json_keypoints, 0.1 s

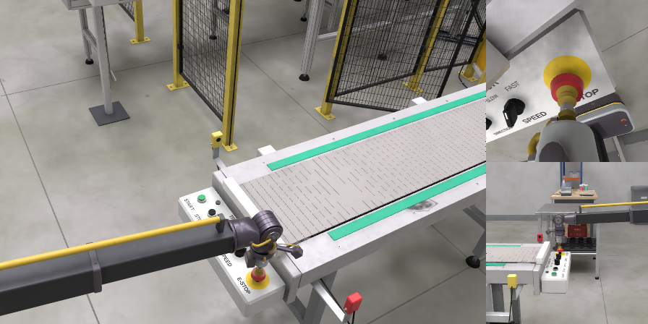R 170 1055 770, 0 0 -100, 95 -31 0, 40. Camera 812 526 1885, -62 43 -66, 51 86 8
{"arm": {"points": [170.5, 1054.4, 889.7, 141.8, 1064.0, 769.7, 198.8, 1045.3, 769.6]}}

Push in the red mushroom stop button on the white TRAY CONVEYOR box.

{"arm": {"points": [170.9, 1054.1, 876.7, 141.9, 1063.7, 756.8, 198.9, 1044.9, 756.6]}}
